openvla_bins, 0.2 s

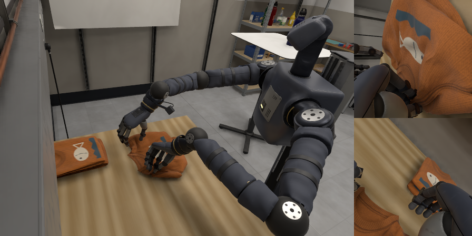R -170 88 869, -16 83 53, -78 22 -58, 47, tips 15 15 124, 21 78 125, 4 77 125, -12 78 122, -28 80 109. L -83 186 807, -55 82 13, 46 43 -78, 0, tips 16 -41 124, 22 -54 127, 3 -49 126, -12 -46 122, -28 -49 109. Base. Camera 637, 11 -83 -55

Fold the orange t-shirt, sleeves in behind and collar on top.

129 123 128 137 109 127 126 128 128 128 128 128 128 128 128 128 128 128 128 128 128 128 128 128 128 128 128 128 0 128 128 128 128 128 128 128 128 128 128 128 128 128 128 128 128 128 128
